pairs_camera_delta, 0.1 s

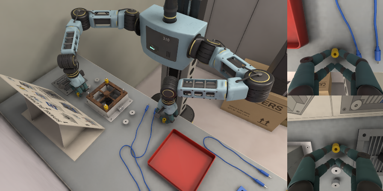R -342 -21 1036, 3 62 78, -78 -48 41, 15, tips 19 -14 131, 19 18 131, -19 7 128, -19 -7 128. L 110 105 916, 3 62 78, -78 -48 41, 16, tips 19 15 131, 19 -17 131, -19 -8 128, -19 7 128. Base. Camera 806, -3 -62 -78

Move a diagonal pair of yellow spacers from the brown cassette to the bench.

R: position x=+0 y=-14 z=-18 grip=+23 thumb thumb_x=+0 thumb_y=-18 thumb_z=-1 index index_x=+0 index_y=+16 index_z=-1 middle middle_x=+0 middle_y=+19 middle_z=+2 ring ring_x=+0 ring_y=-19 ring_z=+2 | L: position x=-3 y=-20 z=-25 rotation rx=+0.0 ry=+0.1 rz=+0.0 grip=+22 thumb thumb_x=+0 thumb_y=+17 thumb_z=-1 index index_x=+0 index_y=-16 index_z=+0 middle middle_x=+0 middle_y=-19 middle_z=+2 ring ring_x=+0 ring_y=+20 ring_z=+2 | base forward=+0 left=+0 turn_left=+0.0
